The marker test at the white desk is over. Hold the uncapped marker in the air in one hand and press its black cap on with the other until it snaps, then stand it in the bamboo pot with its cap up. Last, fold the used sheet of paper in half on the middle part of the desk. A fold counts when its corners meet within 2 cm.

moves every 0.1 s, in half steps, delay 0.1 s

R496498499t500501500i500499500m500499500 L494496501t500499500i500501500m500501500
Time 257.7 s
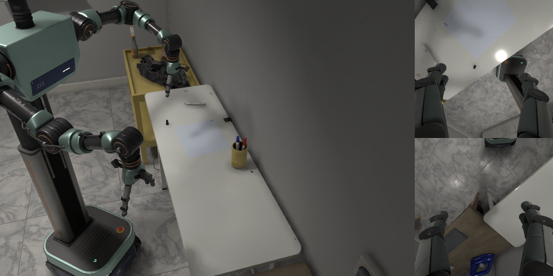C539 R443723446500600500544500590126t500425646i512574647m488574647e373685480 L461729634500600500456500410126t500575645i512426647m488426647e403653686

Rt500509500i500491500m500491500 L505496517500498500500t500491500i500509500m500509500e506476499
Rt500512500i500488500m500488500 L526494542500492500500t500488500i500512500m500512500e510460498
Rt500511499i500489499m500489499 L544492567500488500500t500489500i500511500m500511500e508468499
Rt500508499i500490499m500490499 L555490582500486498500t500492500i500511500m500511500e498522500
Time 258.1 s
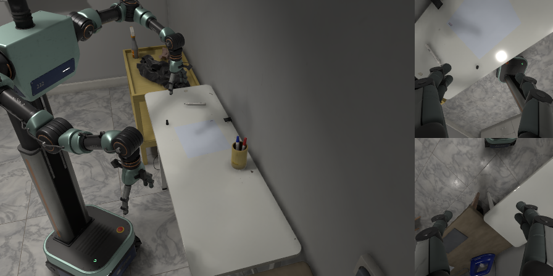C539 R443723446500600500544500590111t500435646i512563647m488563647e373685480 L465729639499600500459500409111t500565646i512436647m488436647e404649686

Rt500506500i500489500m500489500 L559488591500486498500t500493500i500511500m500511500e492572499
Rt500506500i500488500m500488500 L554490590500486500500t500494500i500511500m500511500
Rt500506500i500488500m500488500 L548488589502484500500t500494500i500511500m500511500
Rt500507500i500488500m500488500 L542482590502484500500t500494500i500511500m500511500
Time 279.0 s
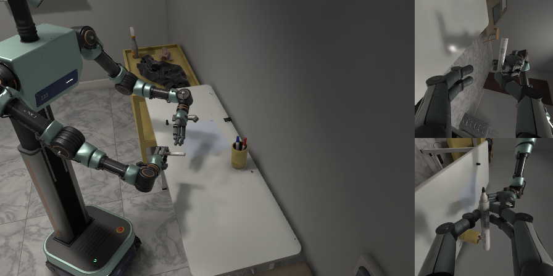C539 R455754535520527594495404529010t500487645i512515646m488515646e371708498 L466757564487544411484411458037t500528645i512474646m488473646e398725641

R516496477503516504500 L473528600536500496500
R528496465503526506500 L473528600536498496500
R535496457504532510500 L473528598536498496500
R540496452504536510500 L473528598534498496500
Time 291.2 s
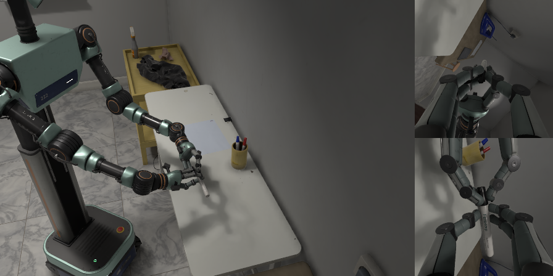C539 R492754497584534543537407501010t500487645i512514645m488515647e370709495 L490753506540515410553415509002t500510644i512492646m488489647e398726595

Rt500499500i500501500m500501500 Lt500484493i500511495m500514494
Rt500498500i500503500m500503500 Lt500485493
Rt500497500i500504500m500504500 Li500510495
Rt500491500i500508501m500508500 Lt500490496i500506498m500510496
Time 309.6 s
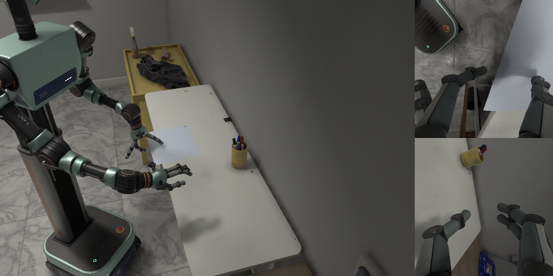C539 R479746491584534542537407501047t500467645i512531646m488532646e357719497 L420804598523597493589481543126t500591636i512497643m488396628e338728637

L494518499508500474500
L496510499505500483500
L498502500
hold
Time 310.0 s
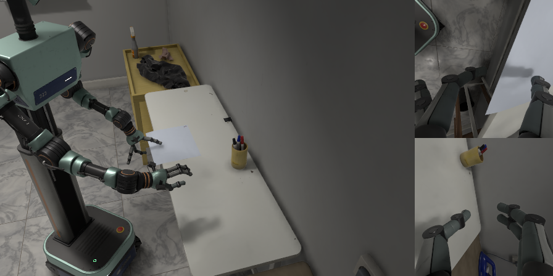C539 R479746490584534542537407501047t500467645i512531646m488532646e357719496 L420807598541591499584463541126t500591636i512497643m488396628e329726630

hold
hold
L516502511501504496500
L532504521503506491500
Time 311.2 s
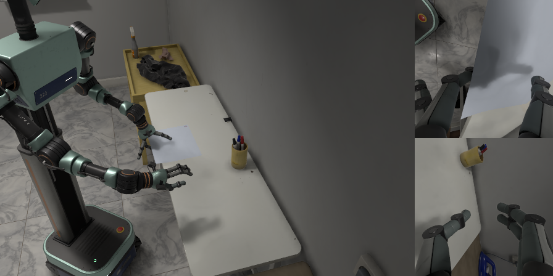C539 R479746491584534542537407501047t500467645i512531646m488532646e357719497 L433803603533594494582474552126t500591636i512497643m488396628e346728643

L505468505485470505500
L505470505486468498500
L505470503487468494500
L505470505489466494500
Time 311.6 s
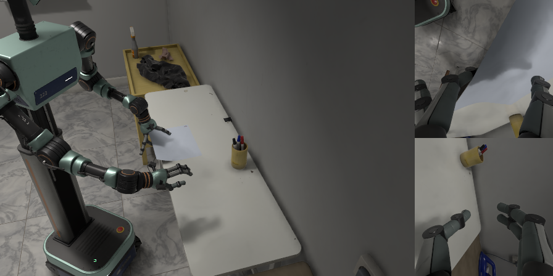C539 R479746491584534542537407501047t500467645i512531646m488532646e357719497 L435796604531595490569485571126t500591636i512497643m488396628e349726650

L503472506489468494500
L505472505488468492500
L505476505489470494500
L503478506491474495500
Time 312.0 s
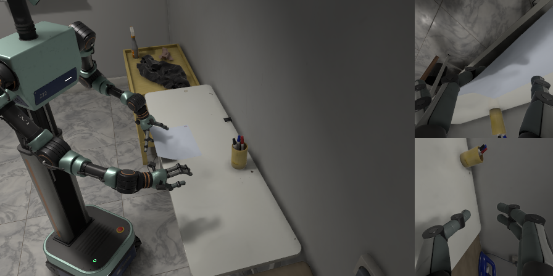C539 R479746491584534542537407501047t500467645i512531646m488532646e357719497 L436790605538592490549489586126t500591636i512497643m488396628e348724654

L500486502495486497500
hold
L498498500
hold
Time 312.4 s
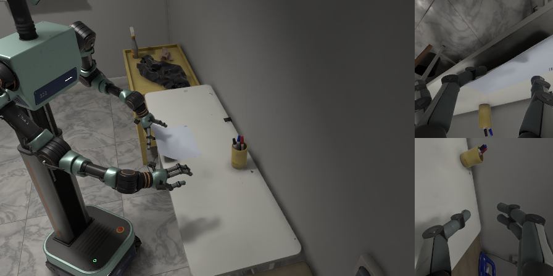C539 R479746491584534542537407501047t500467645i512531646m488532646e357719496 L437788606541591491538492592126t500591636i512497643m488396628e347723655

Lt500488507i500502499
Lt500486508
Lt500477511
Lt500476509
Lt500475508
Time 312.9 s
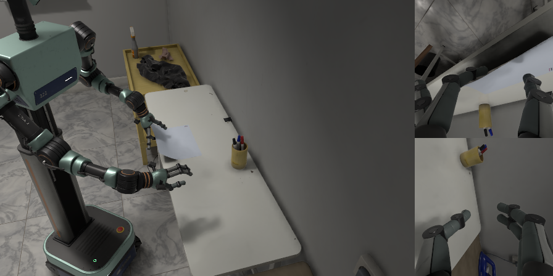C539 R479746491584534542537407501047t500467645i512531646m488532646e357719497 L437788606541591491538492592112t500577645i512499642m488396628e347723655

Lt500475506
Lt500474503
Lt500473501
Lt500474499
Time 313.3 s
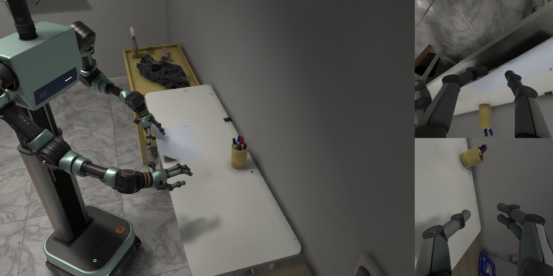C539 R479746491584534542537407501047t500467645i512531646m488532646e357719497 L437788606541591491538492592080t500545654i512499642m488396628e347723655

Lt500479497
Lt500484496
Lt500489495
Lt500490495
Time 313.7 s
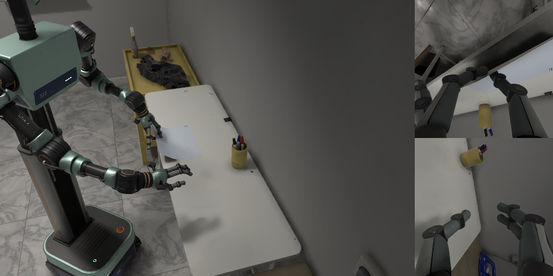C539 R479746491584534542537407501047t500467645i512531646m488532646e357719497 L437788606541591491538492592052t500517651i512499642m488396628e347723655

Lt500491494
Lt500493495
hold
hold
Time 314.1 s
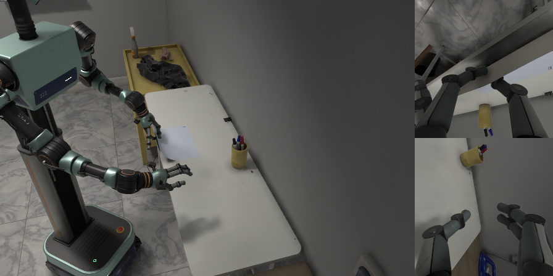C539 R479746491584534542537407501047t500467645i512531646m488532646e357719497 L437788606541591491538492592044t500509646i512498642m488396628e347723655

hold
hold
hold
Lt500495497
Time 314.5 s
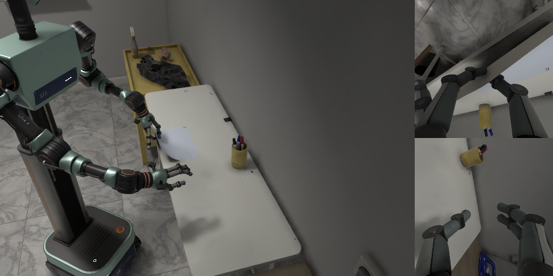C539 R479746491584534542537407501047t500467645i512531646m488532646e357719497 L437788606541591491538492592044t500508645i512498642m488396628e347723655

L502494500
L522474496499500506500
L545452492498498514500
L567434490500498520500
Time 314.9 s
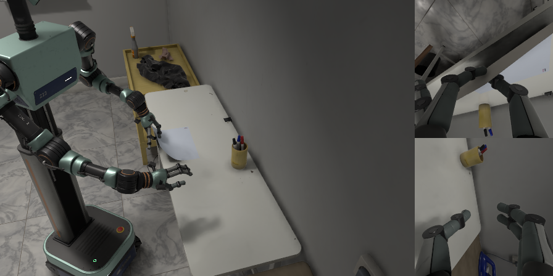C539 R479746491584534542537407501047t500467645i512531646m488532646e357719497 L439786606539591491538493592043t500507644i512497643m488396628e350724656

L576426493498498525500
L581424498498500525500
L580426506498500523500
L582430514496500521500
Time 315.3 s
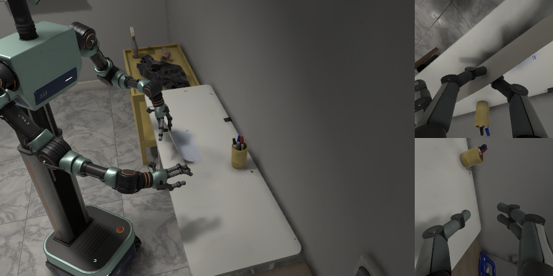C539 R479746491584534542537407501047t500467645i512531646m488532646e357719497 L457770604522597490538501593043t500507644i512497643m488396628e383722657

L583434520495500519500
L585438524495498517500
L588438527493498517500
L588440527495500517500
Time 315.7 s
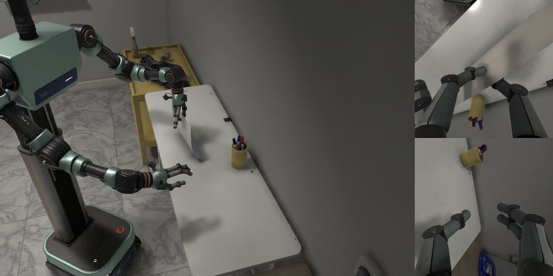C539 R479746491584534542537407501047t500467645i512531646m488532646e356719497 L472758608509599487537509593043t500507644i512497643m488396628e399716654

L584442526495500515500
L566452519496500513500
R496496499 L547462514497500509500
L524478508499500504500
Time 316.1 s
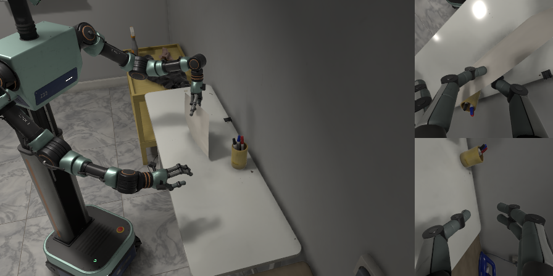C539 R479746491584534542537407501047t500467645i512531646m488532646e356719497 L490746614497598482535518592043t500507644i512497643m488396628e417707645

hold
hold
hold
hold
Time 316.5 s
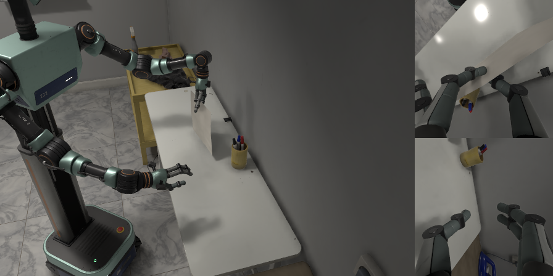C539 R479746491584534542537407501047t500467645i512531646m488532646e356719497 L493744615495598481534519592043t500507644i512497643m488396628e421705642

hold
hold
hold
hold
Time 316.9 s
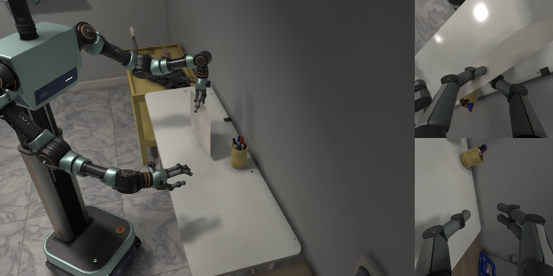C539 R479746491584534542537407501047t500467645i512531646m488532646e356719497 L494744615495598482534519592043t500507644i512497643m488396628e420705642

hold
hold
hold
hold
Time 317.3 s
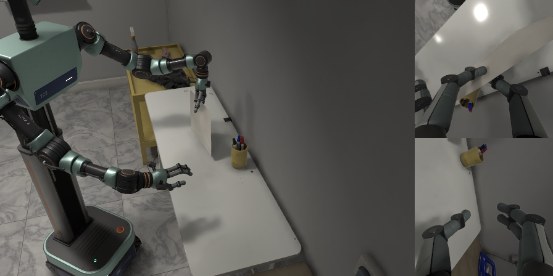C539 R479746491584534542537407501047t500467645i512531646m488532646e356719497 L494744615495598482534519592043t500507644i512497643m488396628e420705642

L482504491502502502500
L468510481505504503500
L461514476505504503500
L461514476505504503500
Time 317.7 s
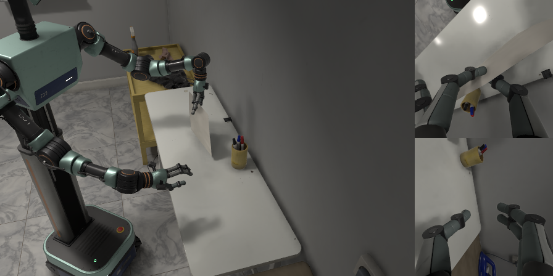C539 R479746491584534542537407501047t500467645i512531646m488532646e356719497 L490746612493598484536518592043t500507644i512497643m488396628e419706642

L462514478507506503500
L462514480507506503500
L462514478505504503500
L464514478505504503500
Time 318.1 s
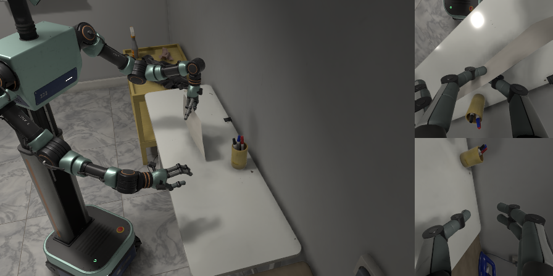C539 R479746491584534542537407501047t500467645i512531646m488532646e356719497 L482749608491599488539514591043t500507644i512497643m488396628e415711640

L466514480505504503500
L469512483505504503500
L480506489
hold
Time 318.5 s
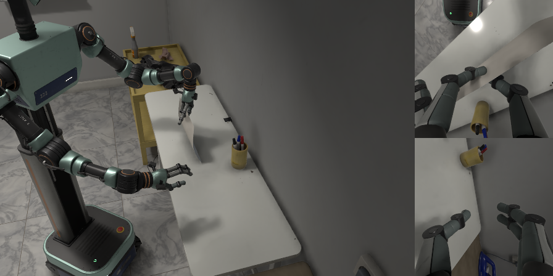C539 R479746491584534542537407501047t500467645i512531646m488532646e356719497 L476753604488599492541513590043t500507644i512497643m488396628e411715638

hold
hold
hold
hold
hold
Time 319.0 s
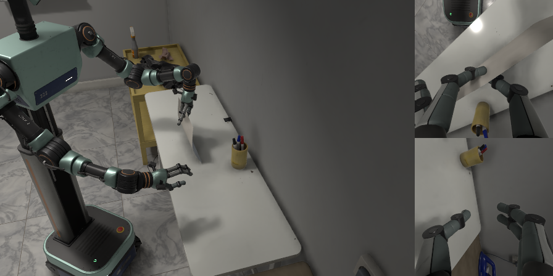C539 R479746491584534542537407501047t500467645i512531646m488532646e356719497 L475753604488599492541513590043t500507644i512497643m488396628e411716638

hold
L524496508500500498500
L549496516501500496500
L567498521501502496500
L571506522503502493500
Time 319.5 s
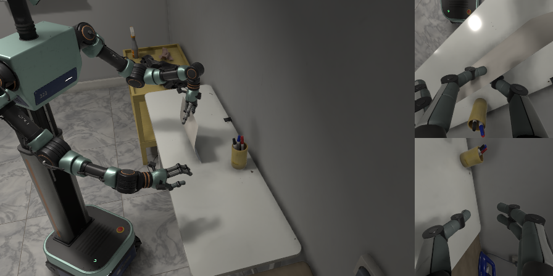C539 R479746491584534542537407501047t500467645i512531646m488532646e356719497 L483752606489599492541512590043t500507644i512497643m488396628e414714636

L573526522504500489500
L567550521505500485500
L549572516505500483500
L535588512505500483500
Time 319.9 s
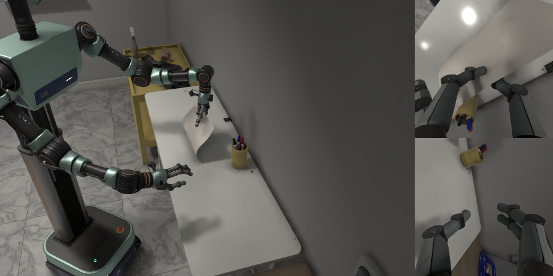C539 R479746491584534542537407501047t500467645i512531646m488532646e356719497 L498760611497600495543506590043t500507644i512497643m488396628e421708630

L524594508504500487500
L513596504
L493594497500500500500
L474582490498500502500
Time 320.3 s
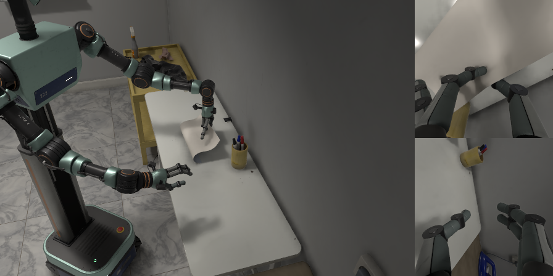C539 R479746491584534542537407501047t500467645i512531646m488532646e356719497 L503781613502600496543502590043t500507644i512497643m488396628e423707625

L451562486498500502500
L436536481
L432520482498500502500
L438510482497500507500
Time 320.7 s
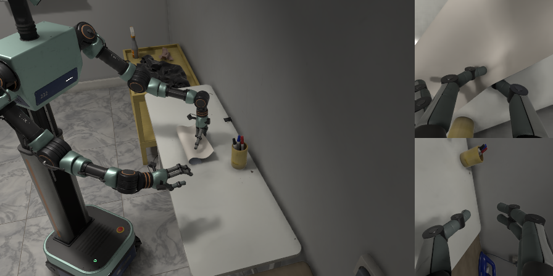C539 R479746491584534542537407501047t500467645i512531646m488532646e356719497 L493793609501600496543504590043t500507644i512497643m488396628e418713624

L444508483498500511500
L448508483498500511500
L453506484497500509500
L457504485497500509500
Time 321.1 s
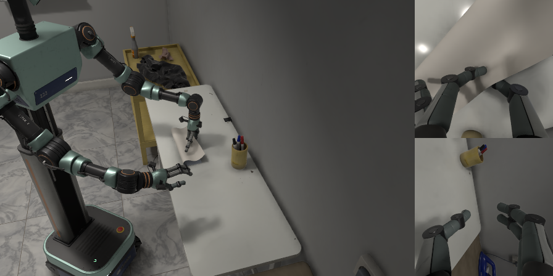C539 R479746491584534542537407501047t500467645i512531646m488532646e356719497 L482795606494600494542508590043t500507644i512497643m488396628e410719627

L472502493
L487500498
hold
hold
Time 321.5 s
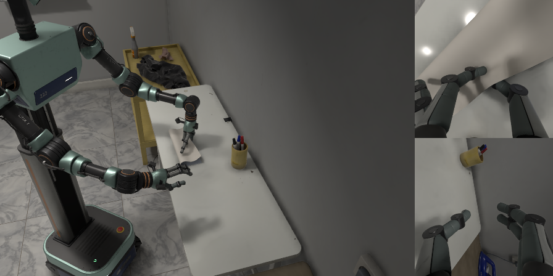C539 R479746491584534542537407501047t500467645i512531646m488532646e356719497 L477796605491599493542510590043t500507644i512497643m488396628e406721627

hold
L498496500
hold
Lt500512500
Lt500516502
